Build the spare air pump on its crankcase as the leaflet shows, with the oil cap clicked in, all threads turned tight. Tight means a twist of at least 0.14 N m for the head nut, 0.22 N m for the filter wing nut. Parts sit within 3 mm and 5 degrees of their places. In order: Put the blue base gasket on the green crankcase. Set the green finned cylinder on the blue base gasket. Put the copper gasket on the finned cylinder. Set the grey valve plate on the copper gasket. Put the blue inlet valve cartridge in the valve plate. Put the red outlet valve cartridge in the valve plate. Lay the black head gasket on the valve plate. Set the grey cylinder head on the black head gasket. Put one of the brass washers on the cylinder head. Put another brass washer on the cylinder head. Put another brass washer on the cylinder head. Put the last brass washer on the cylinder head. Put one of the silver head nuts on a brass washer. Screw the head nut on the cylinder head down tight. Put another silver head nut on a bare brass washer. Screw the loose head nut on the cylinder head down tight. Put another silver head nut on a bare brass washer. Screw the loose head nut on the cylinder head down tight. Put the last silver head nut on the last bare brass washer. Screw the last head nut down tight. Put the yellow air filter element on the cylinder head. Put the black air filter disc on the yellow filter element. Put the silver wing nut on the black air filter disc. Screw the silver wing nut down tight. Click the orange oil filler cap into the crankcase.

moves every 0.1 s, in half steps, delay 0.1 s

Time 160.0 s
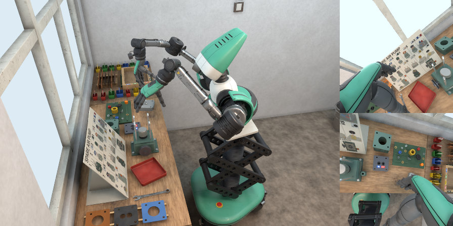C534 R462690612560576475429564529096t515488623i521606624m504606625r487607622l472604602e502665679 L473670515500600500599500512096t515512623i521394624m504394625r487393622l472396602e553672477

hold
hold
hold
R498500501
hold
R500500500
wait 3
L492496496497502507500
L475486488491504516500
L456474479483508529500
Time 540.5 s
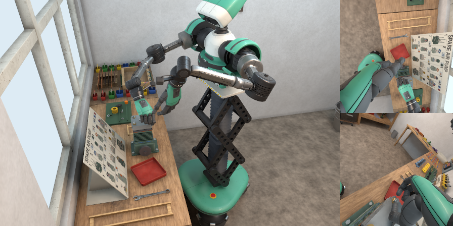C534 R466717546500600499554499416009t517530606i518564608m507544574r491540566l479539558e474662644 L481652502437541566476409534010t569412587i529391620m505384627r482390621l459407604e584639495

Rt500505500i500495500
R499500498501502502500
R500500500501506502500i501495500
R500500500500512500500t500498500i501495500
R500500500500526500500i500497500
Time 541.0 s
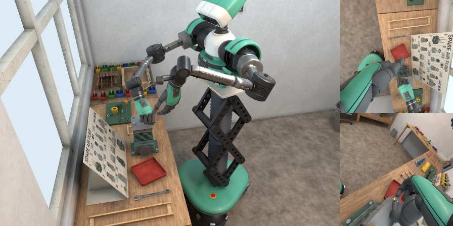C534 R465717546499600500552500415004t518533607i518559608m507544574r491540566l479539559e474662645 L481652502437541566476409534010t569412587i529391620m505384627r482390621l459407604e584639495

R500500500500542500500t500502498i500497498e485484530
R497500502500560500500t501508496i501495496m500500497r500500497l500500498
R498500504500574500500t501511495i502491494l501500497
R500498503500580500500m500500497e492492530
R500498503499584498500t501510496i502489495m500500497r499500497l501501497e499510516
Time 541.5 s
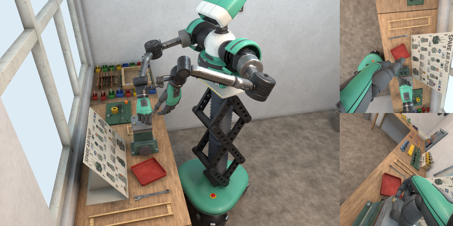C534 R465717547499600500504500400002t517534606i519558607m507544571r491540563l479539557e470658654 L481652502437541566476409534010t569412587i529391620m505384627r482390621l459407604e584639495

R500498503499588498500m500500497
R500498503500594500500m500500497r500500497l500500498
R500500503500600500500m500500497r500501497l500500498
R501500504500602500500
R501500504502602499500m500500497r500501497l500501498e527510430
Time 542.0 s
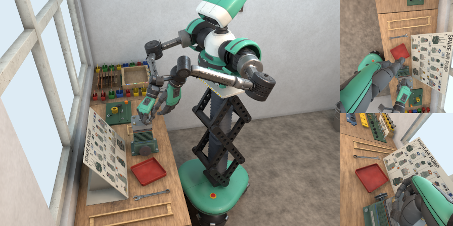C534 R465717547500600500434500424002t517534606i519558608m507544567r490540560l479540554e472660651 L481652502437541566476409534010t569412587i529391620m505384627r482390621l459407604e584639495

R501502504502602499500
R503502505502594499500
R503500505502566499500t502510495i502489493m500501498r500501499l500501499
R502502503503538500500
hold
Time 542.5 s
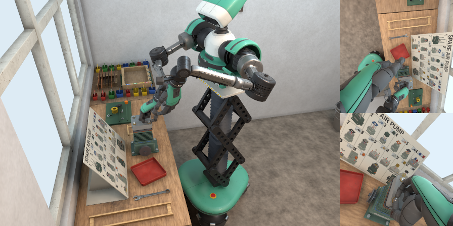C534 R465717547500600500400500500002t517534606i519557608m507544563r490542557l478541552e481664632 L481652502437541566476409534010t569412587i529391620m505384627r482390621l459407604e584639495

R502500503500504500500r499501499
hold
hold
R501500502502496499500t501507497i501492496
R501500502502484499500t500502499i500498499
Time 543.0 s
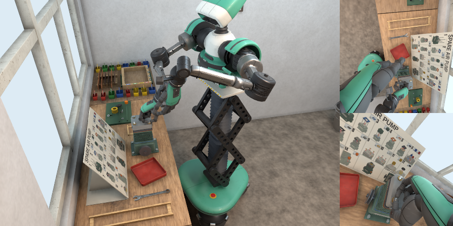C534 R465717547500600500400500503002t518534606i519557608m507545563r490543556l478542551e481664632 L481652502437541566476409534010t569412587i529391620m505384627r482390621l459407604e584639495

R498500501500446500500t500499500i500501500e470488545
R497500500500406500500t500498500i500502500
R497500500500388500500t500498500i500502500
R498500501499384498500t500497501i500502500e465488583
R499498498497392500500t500495501i500504500
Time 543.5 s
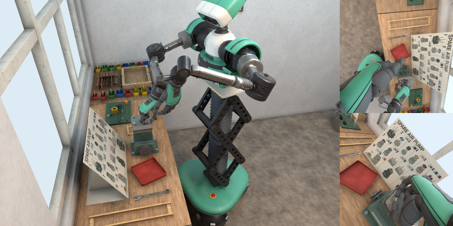C534 R465717547500600501420501440006t518532606i519560609m507545563r490543556l478542551e474662644 L481652502437541566476409534010t569412587i529391620m505384627r482390621l459407604e584639495

R498500497497400500500t500497500e482476544
R499498496499408498500t500500499i500503499m500499502r500499502l500500502
R499496498497414500500i499502499m500499506r500499504l500499504
R500496497497418500500m500498507l500499503
R499498498499418498500t499501500i499500500m500499507r500499506l501498505
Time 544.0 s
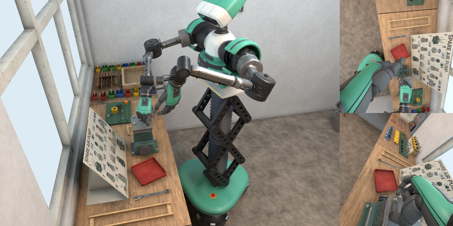C534 R465717547499600501502501400009t518530606i518564608m507543568r490542560l478541554e470658653 L481652502437541565476409534010t569412587i529391620m505384627r482390621l459407604e584639495

R502500499499416498500t499500500m499500506l500500503
R502500499497418500500r500499505
R502500499497444500500r500500502l500500502
Rr500500502
R501498502500496500500
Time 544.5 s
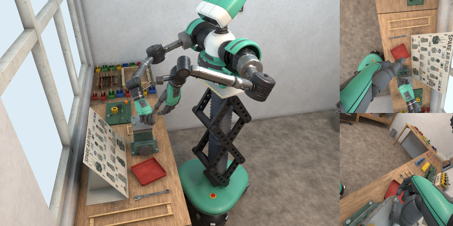C534 R465717546500600499554499416009t517530606i518564608m506543574r490541565l478540558e474663644 L481652502437541566476409534010t569412587i529391620m505384627r482390621l459407604e584639495

hold
Rt500502500i500498500l501499501
Rt500505500i500495500
R499500498501502502500
R499500498501506502500i500495500
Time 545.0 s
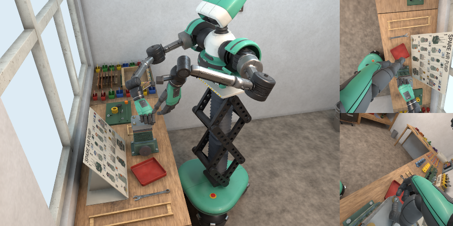C534 R465717546500600499554500416005t517532606i518561608m506543574r490540566l479539560e474663644 L481652502437541565476409534010t569412587i529391620m505384627r482390621l459407604e584639495

R500498500500512500500t500498500i501495500
R501498502500526500500t500497500i501495500
R500500500500542500500t500500499i500498499e486486536
R497500502500560500500t501505497i501495496m500500498r500500498l500500498
R498500504500574500500t501510495i501492494m500500497r500500497l501500497
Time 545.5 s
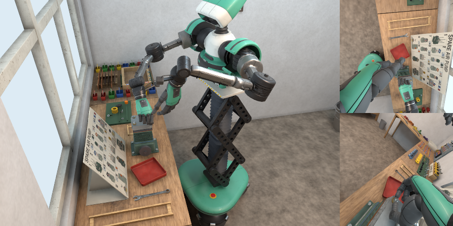C534 R465717546500600500532500405004t517532606i518558608m506543574r490540566l479539560e473662648 L481652502437541566476409534010t569412587i529391620m505384627r482390621l459407604e584639495

R500500503500580500500t501510496i502490494e489480530
R500498503500580500500t501510496i503488493m500500497r500500497l501501497
R501498502500582500500m500500497r500500497
R501500502500588500500m501500497l500500498
R503500500500596500500i496490494m501500497r500500497l500500498
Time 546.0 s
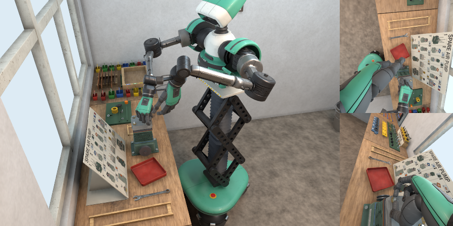C534 R464717547500600500452500412001t517534606i526556608m506543568r490540561l479540555e470657653 L481652502437541566476409534010t569412587i529391620m505384627r482390621l459407604e584639495

R503500500500600500500m500500497l500500498
R501500502501602502500e525508431
R501502504503602500500t502510495m500500497r500501497l500501498
R501502504502598499500
R502502503502572499500
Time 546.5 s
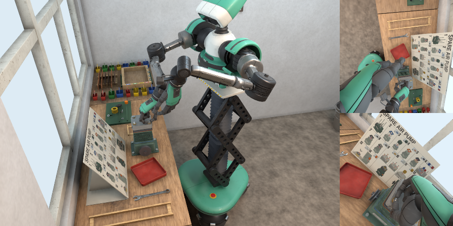C534 R465717547500600500401500484001t518534607i518557608m507543564r490541557l479541552e477660636 L481652502437541565476409534010t569412587i529391620m505384627r482390621l459407604e584639495

R502502503501542502500m500501499r500501499l500501499
R502502503500518500500
R502502503502506499500
Rm500501499r499501499
hold
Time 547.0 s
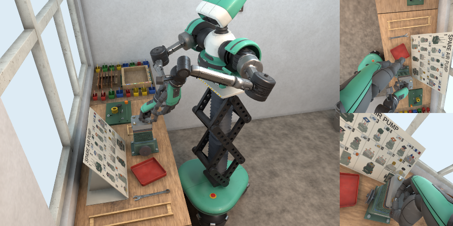C534 R465717547500600500400500504002t518534606i518557608m507544563r490542556l478542551e481661631 L481652502437541566476409534010t569412587i529391620m505384627r482390621l459407604e584639495

Rt501508496i502491495
R501502502500496500500t500503498i501496498r501500500
R501502502500486500500t500499500i500501500m500499501
R500502500500450500500e473488541
R497502500500410500500t499497500i499502500
R497500500500388500500t500497501i500502500
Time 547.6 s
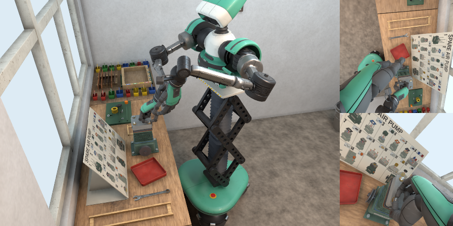C534 R465717547499600501402500479004t519533606i519559609m507544563r491542556l478542551e476660639 L481652502437541566476409534010t569412587i529391620m505384627r482390621l459407604e584639495

R497498500500384500500t499495500i499506499m500500501r500499501l500500501e465484583
R500498500499390498500t499495500m500499505r499499504l500499504
R499500498499400498500t499499500m500499507l500498504e483478546
R499498496497408500500t500502500i500501500m500499507r500499507l501498506
R498496497497414500500m500500506r500499505l500500503
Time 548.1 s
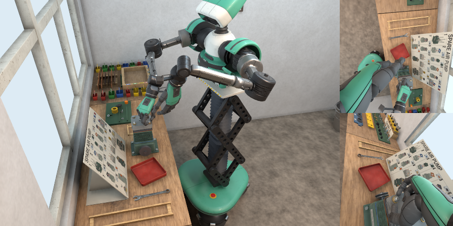C534 R465718547499600501463501407011t518528607i517565608m507543569r490541560l478540554e470655653 L481652502437541565476409534010t569412587i529391620m505384627r482390621l459407604e584639495

R499498498499416498500i500499500r500499504l500500503
R500498497499418498500r500500502l500500502
R502500499499416498500m500501501r500500502
R502500499497416500500
R503498498497440500500
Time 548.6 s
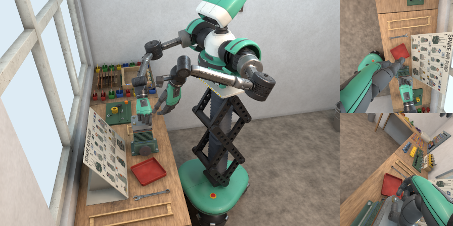C534 R465717547499600500538501407009t518530606i518564608m507543574r490540566l478539559e473661647 L481652502437541565476409534010t569412587i529391620m505384627r482390621l459407604e584639495

Rl501500501
hold
R500500503500500500500
hold
hold
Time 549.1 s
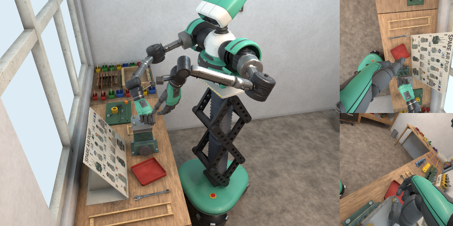C534 R465717546500600499554500416009t518530606i518564608m507544574r490540566l479539560e474662644 L481652502437541565476409534010t569412587i529391620m505384627r482390621l459407604e584639495

Rt499502500i500498500
R500500500500504500500t500505500i501495500
R500500500500508500500
R500500503500512500500i501495500
R500500500500526500500t500497500i500495500e490488524
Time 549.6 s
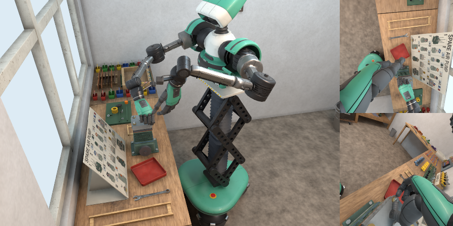C534 R465717546500600499550499413003t518534607i519560608m507544574r490540566l479539560e474662646 L481652502437541566476409534010t569412587i529391620m505384627r482390621l459407604e584639495

R500500500501544502500t500498499i500499499
R498498501501562502500t500503498i500497498m500500499r500500499l500500499
R498498504500574500500t501508496i502493496m500500497r500500497l500500497
R500498503499580498500t501510496i502491495e492492527
R500500503499582498500i502490494m500500497r500500497e499510513
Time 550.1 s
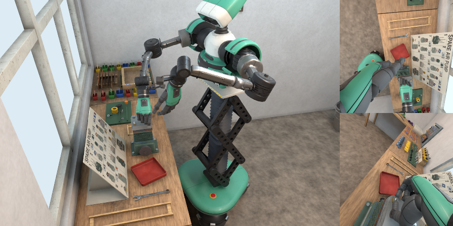C534 R465717547499600500503500400002t518534605i519559608m507544572r490540564l479540558e470657653 L481652502437541566476409534010t569412587i529391620m505384627r482390621l459407604e584639495

R501500502500586500500t501509496i502488494m500500497r500500497l501500498
R501500502500592500500m500500497r500500497l501501498
R503500500500598500500m500500497r500500497l501501498
R503500500500602500500t500510495m500500497r500500497l500500498
R503500500502602499500e527510427
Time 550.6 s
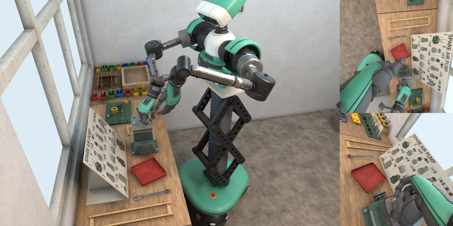C534 R465717547500600500428500430002t518534606i522557608m507544567r490540560l479540555e471659651 L481652502437541565476409534010t569412587i529391620m505384627r482390621l459407604e584639495

R502506503502604499500t502511494m500500497r500501497l500500498
R502504503502596499500
R502504503502568499500
R502504503502538499500m500501498r499501499l500501498
R501504502502516499500
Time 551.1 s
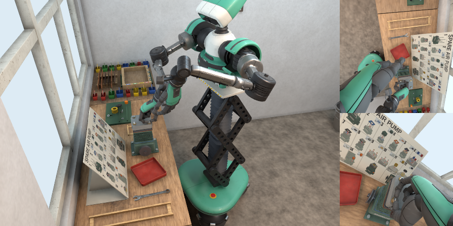C534 R465717547499600499400499500001t517534607i522556608m507544564r491541557l479541552e480662633 L481652502437541565476409534010t569412587i529391620m505384627r482390621l459407604e584639495

hold
Rt503511494r500502499
hold
Rt502508496i498492495r500501500
R503504500502496499500t500502499i499498499r500499500
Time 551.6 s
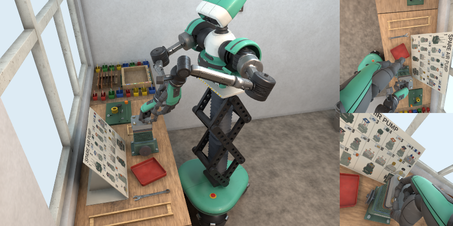C534 R465717547499600499400499504002t517534607i521556608m507545563r490543556l479541551e481663632 L481652502437541565476409534010t569412587i529391620m505384627r482390621l459407604e584639495

R503504500502482499500t500499500i501500500e491494511
R501504502502442499500t500498500i502501500r500499500
R500504500502404499500t500497500i501502500
R498502501502386499500t500497500i501503500e457484586
R498500501500386500500t500496500i499506500m500499503r500499502l500499501
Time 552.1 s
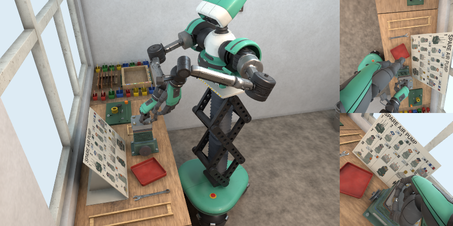C534 R465718547500600500416500446006t517531606i522559608m507545563r490541556l479541551e473660645 L481652502437541566476409534010t569412587i529391620m505384627r482390621l459407604e584639495

R500498500500394500500i498505500m500499506r500499506l500498505
R499500498500400500500t500499500m500500507e485480542
R499498498499408498500t500501500i497501500m500500506
R497498500499416498500m500500506r500500502l500500502
R499498498499418498500i498500500r500500502
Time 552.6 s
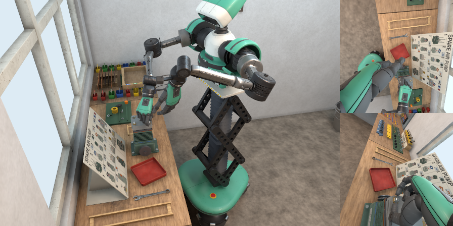C534 R465718547499600501481501402010t517529606i519564608m507544571r490540562l478539556e470657654 L481652502437541566476409534010t569412587i529391620m505384627r482390621l459407604e584639495

R500498497499416498500r500500502l500500502
R502500499499416498500r500500502
R502500499497420500500r500500502l501500502
R503500498497448500500
R502500499500480500500
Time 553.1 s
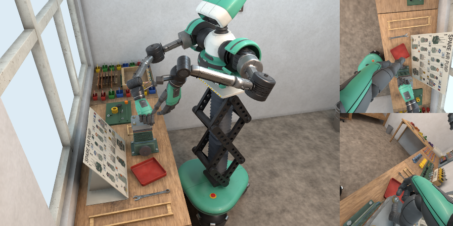C534 R465718546500600499553499415009t517529606i518564608m507544574r490540565l479539559e474663645 L481652502437541565476409534010t569412587i529391620m505384627r482390621l459407604e584639495

R501498502l500500501
hold
hold
hold
hold
Rt500505500i500495500
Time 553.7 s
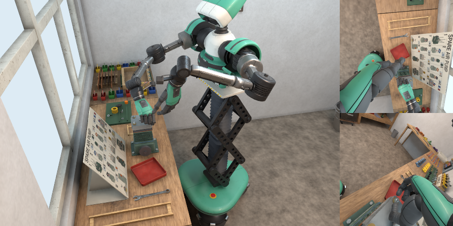C534 R465717546500600500554500416009t517529606i518564608m507544574r490540566l479539559e474662644 L481652502437541565476409534010t569412587i529391620m505384627r482390621l459407604e584639495

R498500501500502500500
R498500501500506500500i500495500
R500500500500512500500t500499500i501495500
R500500500500528500500t500497500i500497500e488490525
R500500500500544500500t501505497i501494496m499500499r500500499l500500499
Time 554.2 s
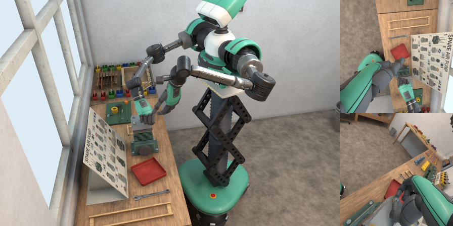C534 R465717546500600500550500413003t517533607i518559608m507544574r490540566l479539559e474662645 L481652502437541566476409534010t569412587i529391620m505384627r482390621l459407604e584639495

R498500501500558500500t502514493i503488492m500500497r500500497l500500497
R498498504500568500500t503519489i504483488l501500497
R500498503500572500500t502517490m500500497r500500497
R501498502500572500500t502519489i500481487m500500497r500500497l501501498
R500498503500572500500m500500497l501500498
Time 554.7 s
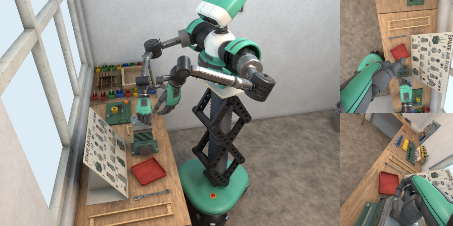C534 R465718547500600500499500400002t518534606i520557608m507544571r490540563l479539557e470657653 L481652502437541566476409534010t569412587i529391620m505384627r482390621l459407604e584639495

R500498503500572500500m500500497r500500497l500500498
R500498503500572500500i504480486m500500497r500500497l500500498e505496482
R500498503500572500500
R500498503500572500500m500500497r499501498l500501498
R500500503500574500500e515504455
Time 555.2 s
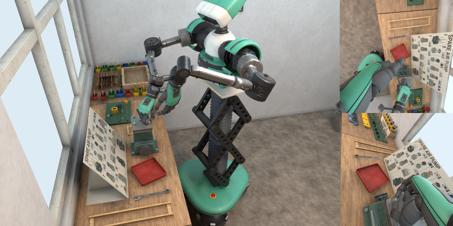C534 R465718547499600501433500426002t518534607i518558609m506544566r491540558l479540553e471656648 L481652502437541566476409534010t569412587i529391620m505384627r482390621l459407604e584639495

R501500504499572498500
R501500504499572498500m500501498r500501499l500501499
R502500503502572499500
R503500505502568499500
R503500505500552500500r500501499
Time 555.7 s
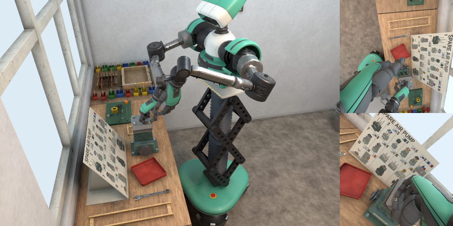C534 R465717547500600500403500477002t518534607i518557609m506545563r490541557l478541552e476658637 L481652502437541566476409534010t569412587i529391620m505384627r482390621l459407604e584639495

R503500505500532500500e518518477
R503500505500516500500
hold
hold
R502500503502494499500t502515492i503485490
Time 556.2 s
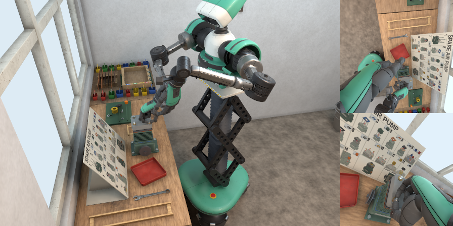C534 R465717547499600500400499505002t517534607i518557609m506545563r490542556l478542551e481661631 L481652502437541566476409534010t569412587i529391620m505384627r482390621l459407604e584639495

R502500503502484499500t501505497i501494497
R500500503499446498500t500499500i500501500
R498500501499406498500t499498500
R498500501500384500500t499498500i500502500e456488591
R500500500500382500500t499497500i499502500
